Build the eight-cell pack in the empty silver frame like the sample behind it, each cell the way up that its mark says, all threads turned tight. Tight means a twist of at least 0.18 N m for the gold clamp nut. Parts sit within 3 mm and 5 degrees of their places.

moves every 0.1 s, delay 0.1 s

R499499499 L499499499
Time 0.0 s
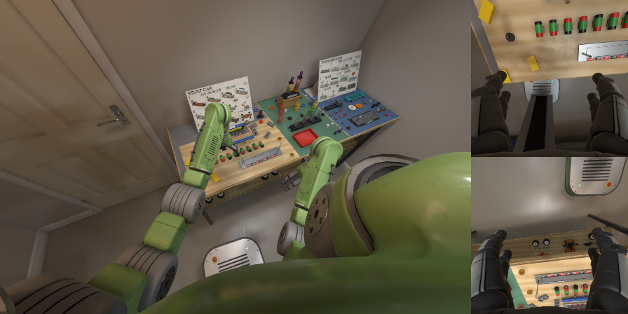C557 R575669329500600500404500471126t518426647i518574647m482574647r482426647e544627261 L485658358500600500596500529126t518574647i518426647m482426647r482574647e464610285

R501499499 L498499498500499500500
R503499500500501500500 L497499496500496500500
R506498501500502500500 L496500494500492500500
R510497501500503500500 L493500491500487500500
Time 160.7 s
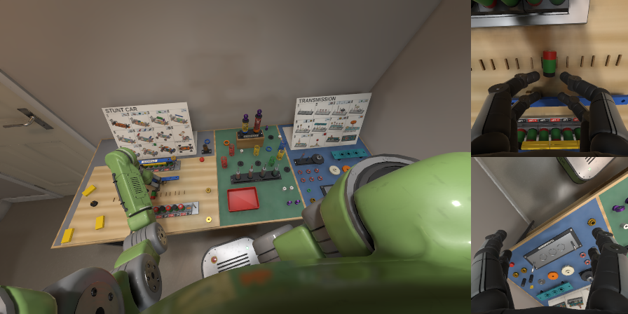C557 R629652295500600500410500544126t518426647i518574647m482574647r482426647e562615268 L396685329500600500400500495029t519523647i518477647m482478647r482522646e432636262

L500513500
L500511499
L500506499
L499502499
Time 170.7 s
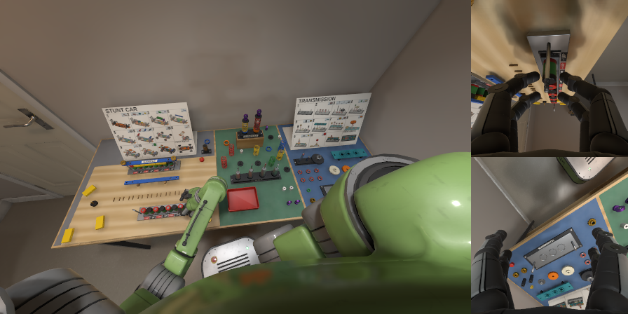C557 R629652295500600500410500544126t518426647i518574647m482574647r482426647e562615268 L443677304437577501500502400029t519523647i518477646m482478647r482522647e450637234

L500486504500510498500t500503500i500497500m500497500r500503500
L500485508500520497500t500504500i500496500m500496500r500504500
L500488512499530496500m500496500r500504500
L500492516498539495500
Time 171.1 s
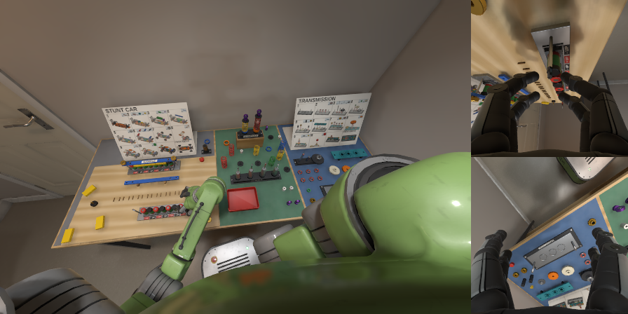C557 R629652295500600500410500544126t518426647i518574647m482574647r482426647e562615268 L443673307440579512483501401033t519525647i518475646m482476647r482524647e448637231

L500497519497544494500
L500499521496546494500
L500499521495546495500
L501499521495546496500
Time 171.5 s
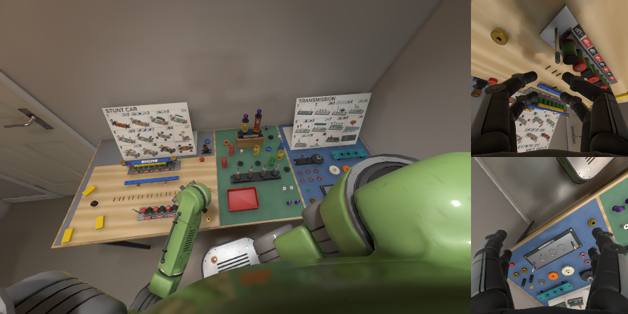C557 R629652295500600500410500544126t518426647i518574647m482574647r482426647e562615268 L444671316464585539428501431037t519527647i518473646m482474647r482526647e446639221

L500500522495546497500
L500500523494545498500
L500499523494544499500
L500499522494544501500
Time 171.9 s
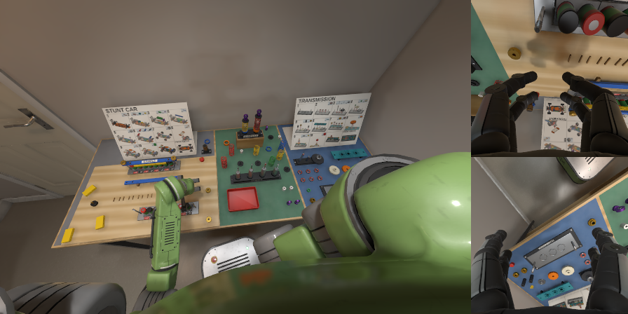C557 R629652295500600500410500544126t518426647i518574647m482574647r482426647e562615268 L446671326498590544400501493037t519527647i518473646m482473647r482526647e449639226

L500499522494544502500
L501499522495544503500
L502499522495543504500
L502499522496543505500
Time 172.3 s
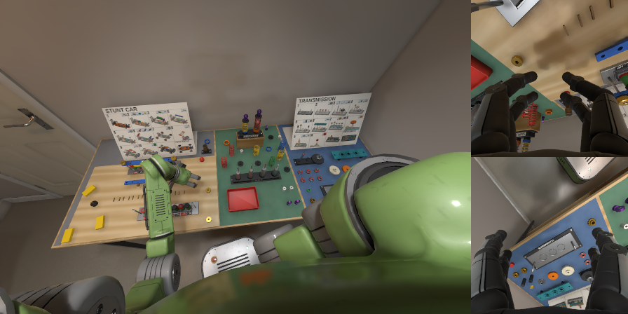C557 R629652295500600500410500544126t518426647i518574647m482574647r482426647e562615268 L447671335521594529417501556037t519527647i518473646m482473647r482526647e447636245

L502499522497544506500
L503499522498545506500
L503499522499545507500
L503499522500545507500
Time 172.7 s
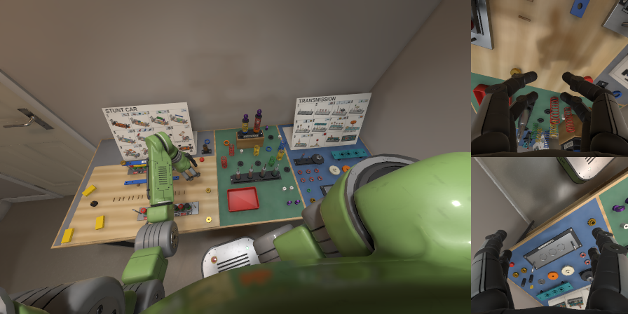C557 R629652295500600500410500544126t518426647i518574647m482574647r482426647e562615268 L448671345525597507469501595037t519527647i518473646m482473647r482526647e444627266

L504499522501546507500
L504499522503547507500
Re500501500 L503501522504548507500e509475527
L503506523506550506500
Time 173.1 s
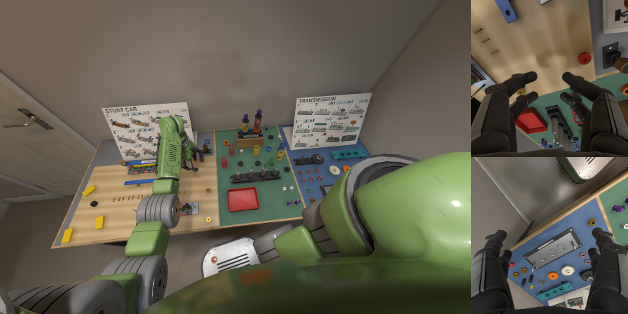C557 R629652295500600500410500544126t518426647i518574647m482574647r482426647e562615268 L450671355514599493538501592037t519527647i518473646m482473647r482526647e446616282

L504513523507550505500
L503521520507545504500
L502525517506537502500
L501522512505526501500
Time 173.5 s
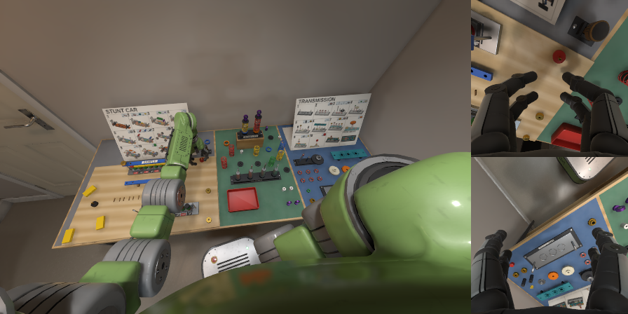C557 R629653295500600500410500544126t518426647i518574647m482574647r482426647e562616268 L451677365501600495590501543037t519527647i518473646m482473647r482526647e449610291

L500515507504516500500
L500507502502508500500
hold
hold
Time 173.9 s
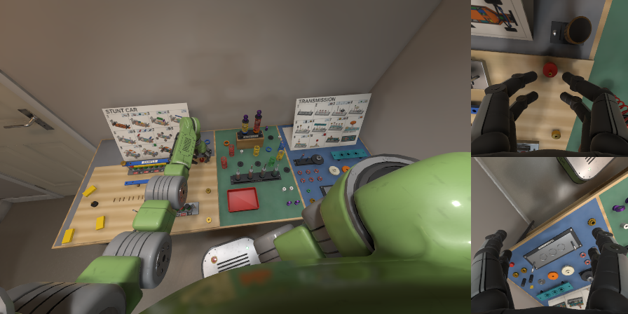C557 R629653295500600500410500544126t518426647i518574647m482574647r482426647e562616267 L452684369500600499599501516037t519527647i518473646m482473647r482526647e450611293

L499500498
hold
L499504499
L499508499
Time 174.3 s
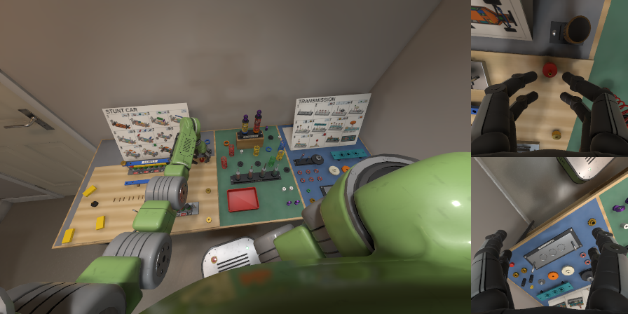C557 R629653295500600500410500544126t518426647i518574647m482574647r482426647e562616268 L452684370499600499599501516037t519527647i518473646m482473647r482526647e450611293

L499512499
L500514499501500499500
L500511498
L499506499
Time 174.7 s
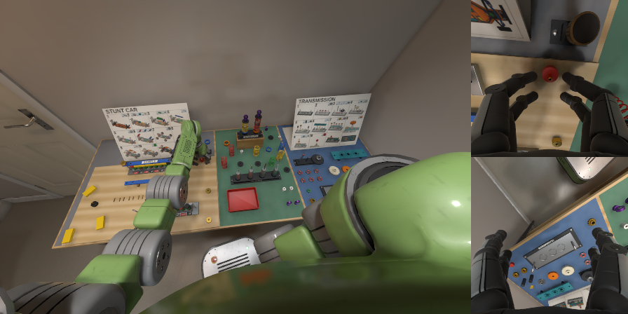C557 R629653295500600500410500544126t518426647i518574647m482574647r482426647e562616268 L452690370500600499599500516037t519527647i518473646m482473647r482526647e450612294

L499502499
hold
Lt500497500i500502500m500503500r500497500
Lt500495500i500504500m500505500r500494500
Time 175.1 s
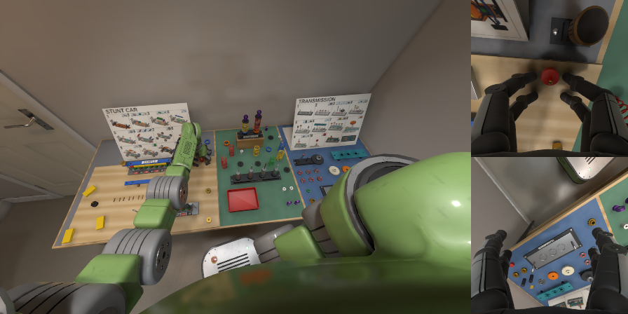C557 R629653295500600500410500544126t518426647i518574647m482574647r482426647e562616268 L452692370500600500599500516037t519527647i518473646m482474647r482526647e450612294

Lt500495500i500504500m500505500
Lt500495500i500504500m500505500r500494500
Lt500496500i500504500m500505500
Li500504500
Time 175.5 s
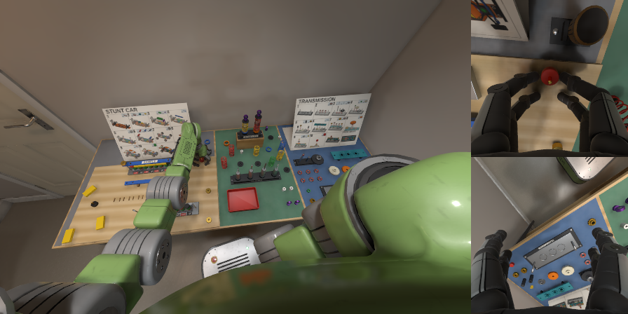C557 R629653295500600500410500544126t518426647i518574647m482574647r482426647e562616268 L452692370500600500599500516028t519521647i518477646m482478647r482521647e450612294

Lt500498499i500503499m500503499r500496499
Lt500492497i500511496m500511496r500488495
Lt500487495i500518493m500517493r500481492
Li500516494m500514494r500485494
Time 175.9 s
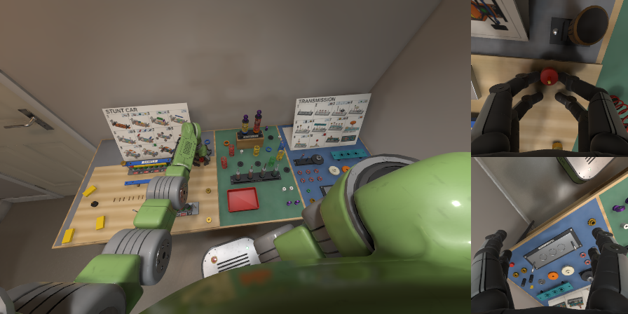C557 R629653295500600500410500544126t518426647i518574647m482574647r482426647e562616268 L452692370500600500599500516023t519519646i518479646m482484646r482515646e450612294

Li500516495m500508497r500492497
Lt500490497i500513496m500502500r500499500
Lt500492498i500511497m500500501r500501501
Lt500494498i500509498m500498501r500502502
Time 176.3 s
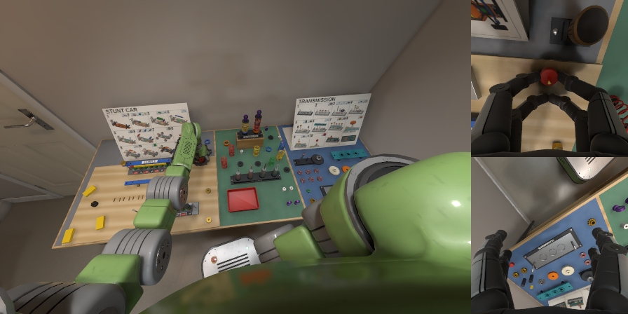C557 R629653295500600500410500544126t518426647i518574647m482574647r482426647e562616268 L452692370500600500599500516022t519518646i518480646m482493642r482506642e450612294

Lt500495498i500507498m500496501r500504502
Lt500497499i500505499m500495502r500505502
Li500504499m500494502r500506502
Lt500498500i500503500m500495502
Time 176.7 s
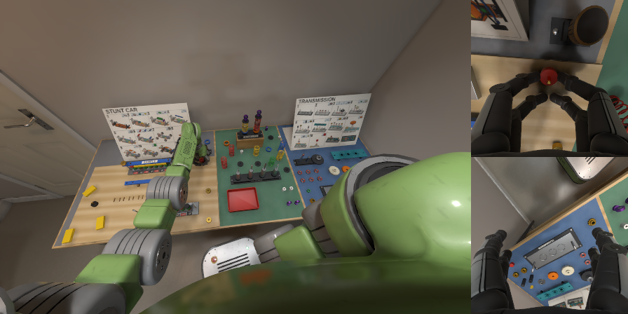C557 R629653295500600500410500544126t518426647i518574647m482574647r482426647e562616268 L452692370500600500599500516023t519518646i518479646m482489644r482509644e450612294

L500499498r500504501
Li500503499
Lt500498499i500503499m500498500
Li500502499r500502500
